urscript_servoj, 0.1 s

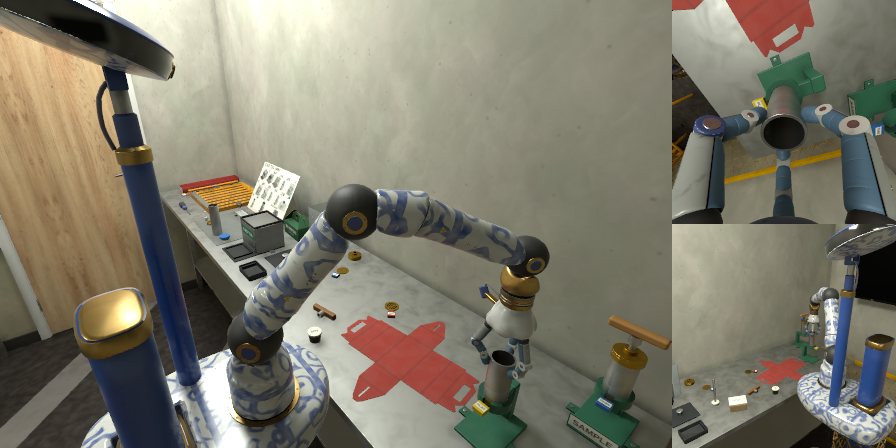R joints 40 30 4 83 -2 67 16, 469 -308 215, 0 0 -100, 62 -78 0, 45, tips 0 -30 146, 27 15 146, -27 15 146. Torso joints 577. Base. Camera -139 -575 789, 53 75 -40, 81 -59 -2
servoj([0.6977, 0.5290, 0.0756, 1.4465, -0.0410, 1.1714, 0.2839])
rq_move(175)
set_thumb([0.000, -0.030, 0.146])
set_index([0.027, 0.015, 0.146])
set_middle([-0.027, 0.015, 0.146])
set_torso([0.577])
set_base([0.000, 0.000, 0.0000])

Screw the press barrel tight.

servoj([0.6194, 0.5270, -0.0355, 1.4463, 0.0168, 1.1714, 0.7406])
rq_move(201)
set_thumb([0.000, -0.019, 0.142])
set_index([0.013, 0.007, 0.140])
set_middle([-0.012, 0.007, 0.140])
